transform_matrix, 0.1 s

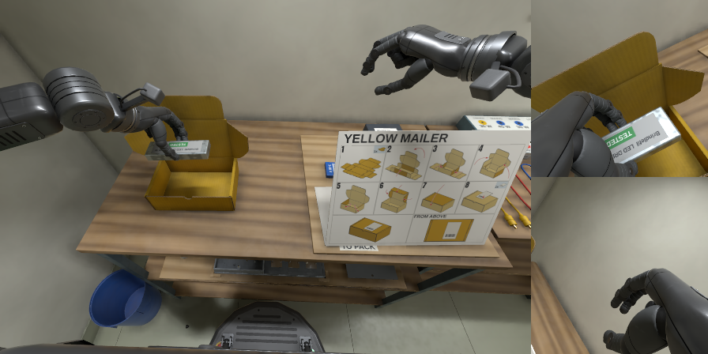R 504 -202 1182, 44 37 -82, 63 52 58, 30, tips 15 25 125, 24 69 125, 6 70 125, -10 40 66, -21 39 59. L 466 228 1024, -3 -26 -97, -100 -2 4, 43, tips 14 -16 124, 23 -73 125, 6 -73 125, -10 -42 56, -22 -42 51. Base. Head 2 50. Camera 79 2 1402, 62 2 -79, 3 -100 0
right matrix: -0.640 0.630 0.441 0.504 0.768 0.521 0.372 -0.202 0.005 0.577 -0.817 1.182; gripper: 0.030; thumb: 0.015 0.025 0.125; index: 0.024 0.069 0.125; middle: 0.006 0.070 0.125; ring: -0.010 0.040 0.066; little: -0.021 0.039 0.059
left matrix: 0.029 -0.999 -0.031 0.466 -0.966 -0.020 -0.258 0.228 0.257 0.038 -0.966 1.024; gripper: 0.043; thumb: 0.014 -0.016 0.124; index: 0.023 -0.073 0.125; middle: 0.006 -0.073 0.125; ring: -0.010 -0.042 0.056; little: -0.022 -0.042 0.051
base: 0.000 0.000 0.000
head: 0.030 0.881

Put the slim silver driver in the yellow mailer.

right matrix: -0.640 0.630 0.440 0.504 0.768 0.520 0.373 -0.201 0.006 0.577 -0.817 1.182; index: 0.024 0.069 0.126; ring: -0.010 0.041 0.066
left matrix: 0.019 -0.999 -0.026 0.467 -0.966 -0.012 -0.257 0.228 0.257 0.030 -0.966 0.974; gripper: 0.028; thumb: 0.016 -0.036 0.120; index: 0.022 -0.063 0.123; middle: 0.006 -0.063 0.122; little: -0.021 -0.041 0.051
